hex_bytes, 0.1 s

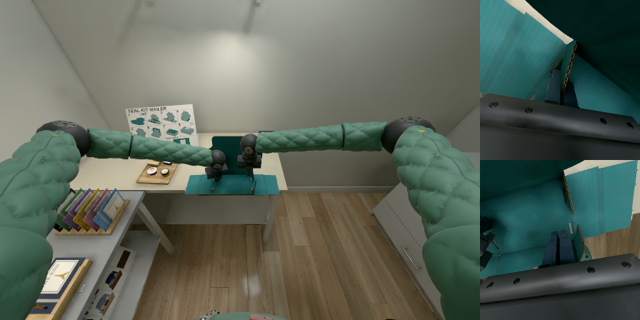R 46 640 589, 0 100 8, 100 0 0, 3. L -134 726 629, -11 96 24, 92 1 39, 2. Base. Head 0 42. Camera 1543, 0 68 74, 100 0 0

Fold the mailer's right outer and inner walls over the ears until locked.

74B91C7FE8028FF7FFF137FC8067FB800800800FFF800800800800800
